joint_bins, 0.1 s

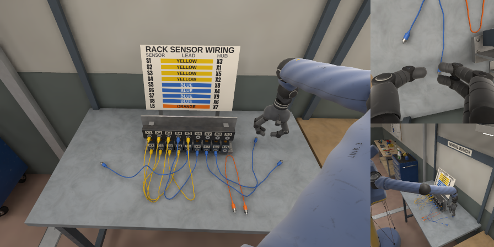R joints 100 53 -127 65 -66 19 35, 835 -680 110, -1 4 -100, 35 94 3, 23, tips 0 -23 159, 15 22 160, -15 22 160. Torso joints 828. Base. Camera 157 -264 853, 72 -1 -70, -2 -100 0

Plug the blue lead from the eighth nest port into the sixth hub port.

117 119 134 111 128 129 127 39 128 128 128 128 128 128 128 128 128 134 128 128 128
